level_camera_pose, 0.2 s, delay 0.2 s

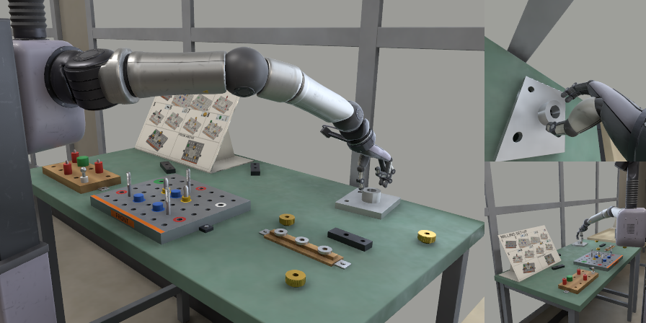R 318 363 1048, 0 100 0, 92 0 39, 52, tips 12 7 104, 20 72 105, 5 72 105, -9 34 55. Base. Camera 421, 0 28 96, 100 0 0
R580591512500600500592500539052t500500500i500500500m500500500r500500500 B500500500

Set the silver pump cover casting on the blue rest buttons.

R579594512500600500592500539051t500502500i500499500m500499500
